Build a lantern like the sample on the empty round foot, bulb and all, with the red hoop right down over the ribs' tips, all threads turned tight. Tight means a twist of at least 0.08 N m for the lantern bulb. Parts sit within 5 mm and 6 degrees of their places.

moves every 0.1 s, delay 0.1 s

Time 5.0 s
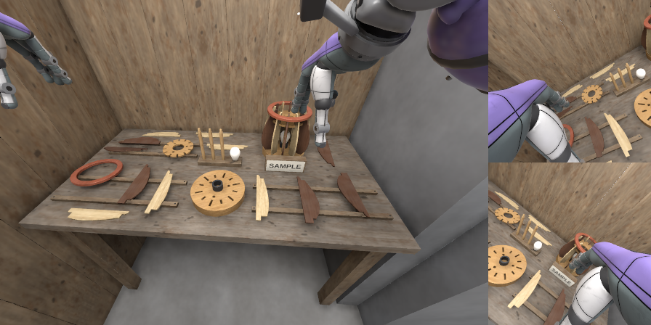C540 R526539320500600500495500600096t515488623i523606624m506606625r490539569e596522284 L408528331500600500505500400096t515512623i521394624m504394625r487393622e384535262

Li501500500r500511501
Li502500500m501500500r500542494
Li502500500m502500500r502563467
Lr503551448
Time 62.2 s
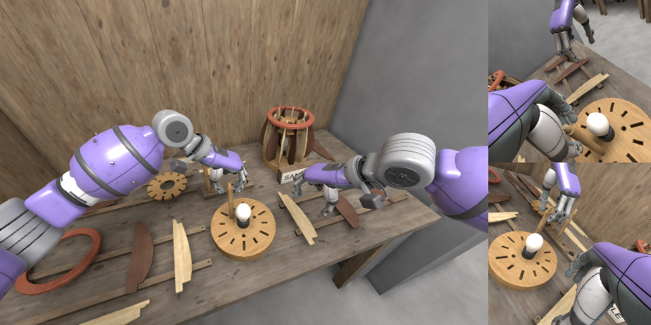C540 R540595321498600501434498575062t515508624i524586626m506585625r490540566e616548256 L488596333500600500404500471028t515475625i524432626m507432625r490459562e412566280

hold
hold
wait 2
L500498500
L500494500
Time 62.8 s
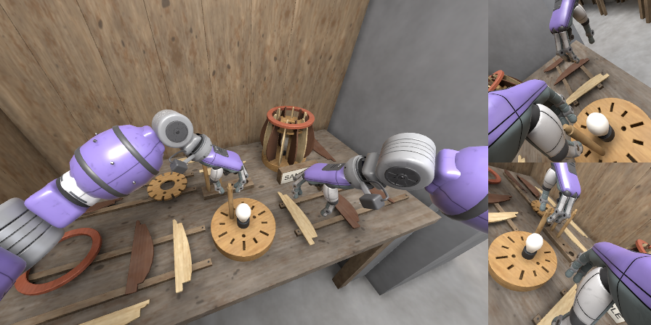C540 R540595321498600501434498575062t515508624i524586626m506585625r490540566e616548256 L488596333500600500404500471028t515475625i523432626m507432625r490460566e412566280

L500485500
L499476501500499500500
L494469507499493501500
L488469515498486502500
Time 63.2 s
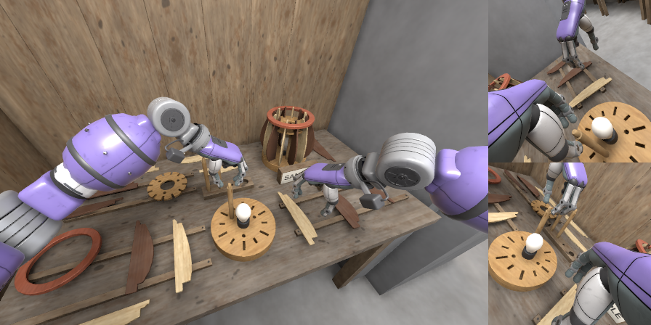C540 R540595321498600501434498575062t515508624i524586626m506585625r490540566e616548256 L487588334500600500405499470028t515475625i523432626m507432625r490460566e412563282

L481480525499477502500
L476495531500471503500
L474505536502468503500
L474510537503468502500
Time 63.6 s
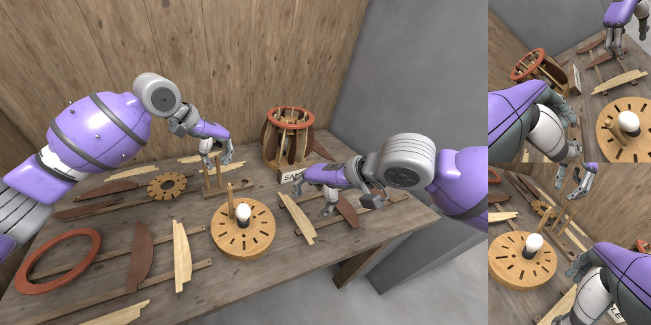C540 R540595321498600501434498575062t515508624i524586626m506585625r490540566e617548256 L479582345496600498422496437028t515475625i523432626m507432625r490460566e411557284

L474510537503469500500
L475507535503472498500
L479504529502478497500e502498502
L485501521501485498500
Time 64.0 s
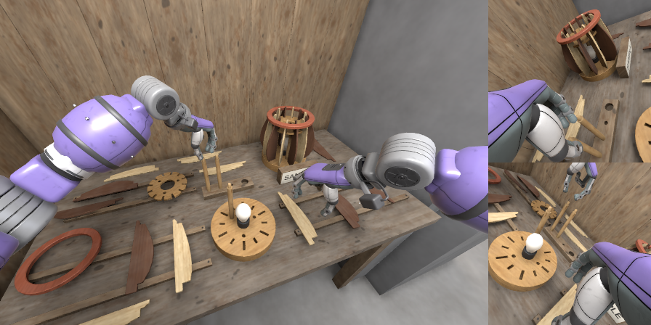C540 R540595321498600501434498575062t515508624i524586626m506585625r490540566e616548256 L467585361498600499457499410028t515475625i523432626m507432625r490460566e412557284

L492500511501492499500
L498500503
hold
hold
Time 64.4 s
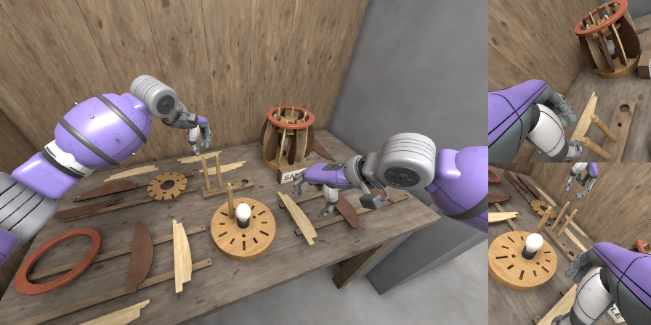C540 R540595321498600501434498575062t515508624i524586626m506585625r490540566e616548256 L464585365500600500467500406028t515475625i523432626m507432625r490460566e412556285

L500509500
L500517500
L500520500
L500519500
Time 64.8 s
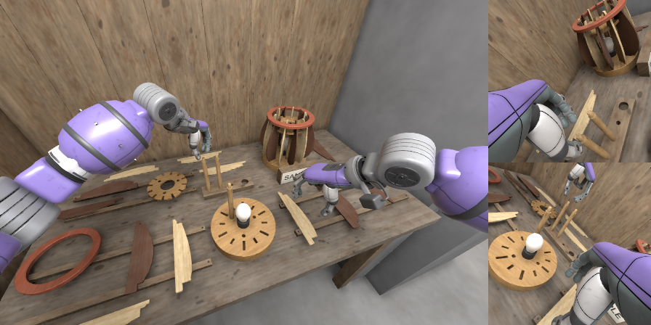C540 R540595321498600501434498575062t515508624i524586626m506585625r490540566e616548256 L465590365500600500466500406028t515475625i523432626m507432625r490460566e412558284

L500517500
L500517500t500496500i500504500m500502501
L500515500t500494500i500506500m500505501
L500513500t500494500i500507500m500505500
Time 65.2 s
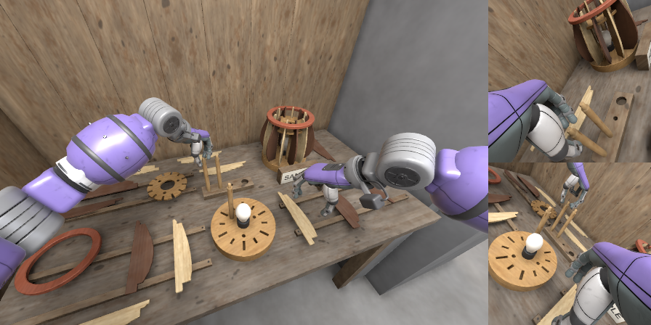C540 R540595321498600501434498575062t515508624i524586626m506585625r490540566e616548256 L464597365500600500466500406025t515473625i524434626m507432626r490460566e413562283

L500508500t500495500i500507500m500506500
Lt500495500i500507500m500506500
Lt500495500i500507500m500506500
Lt500495499i500507499m500506499
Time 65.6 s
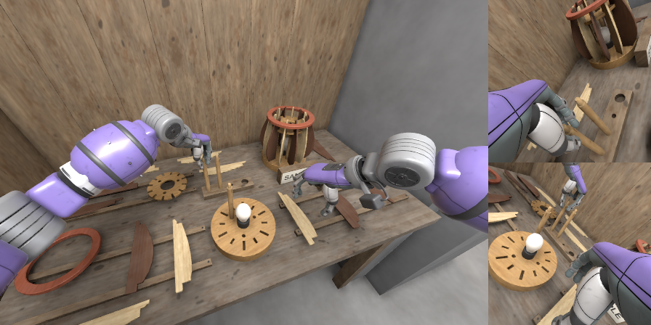C540 R540595321498600501434498575062t515508624i524586626m506585625r490540566e616548256 L464600365500600500466500406012t515467625i524441626m507439626r490460566e413564282

Lt500497499i500503499m500502499
Lt501492497i499503498m499503498r500500499
Lt501488496i499504498m499505497r500500497
L500499500t501487496i499505498m499506497
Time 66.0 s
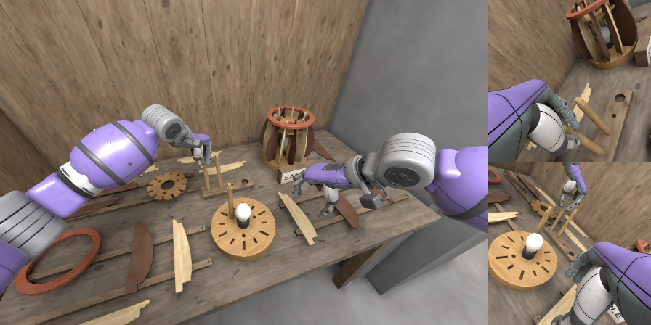C540 R540595321498600501434498575062t515508624i524586626m506585625r490540566e616548256 L464600365500600500466500406007t515465624i524445625m506441626r490460565e413564282

L500496500r500500497
L500493500r500500497
L500492500
L500493500t500490496r500499497
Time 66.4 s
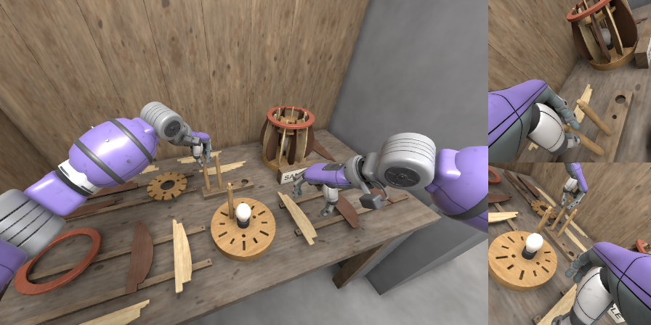C540 R540595321498600501434498575062t515508624i524586626m506585625r490540566e616548256 L464598365500600500466500406005t516464624i524445625m506442625r490460561e413563282

L500495500
Lt500490497i498505498r500499497
hold
hold
